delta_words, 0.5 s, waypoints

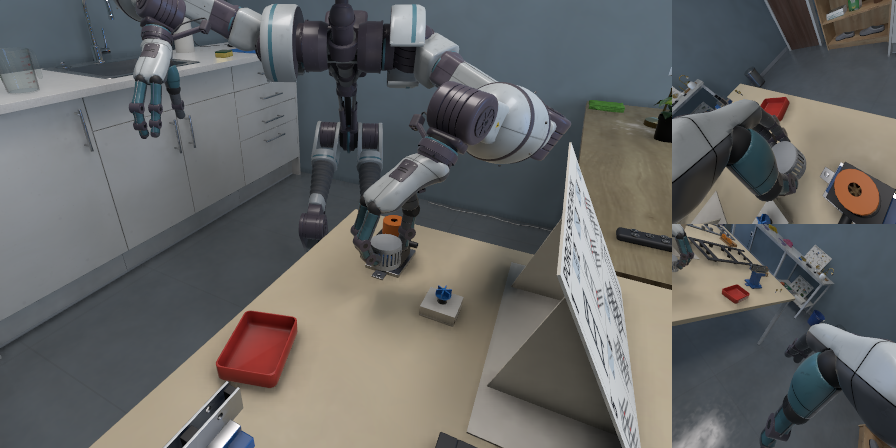R -385 257 921, 0 100 0, -11 0 -99, 119, tips 21 -14 152, 30 130 154, 6 130 155. L 89 390 598, 1 100 0, 85 -1 52, 47, tips 21 -24 153, 34 -92 155, 9 -90 154. Base. Camera 1240, 0 50 87, 100 0 0

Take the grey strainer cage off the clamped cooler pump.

R right 0 tipaway 0 L left 7 down 62 near 27 tipnear 1 cw 13 close 15t502470493i498517497m500514496 B500500500
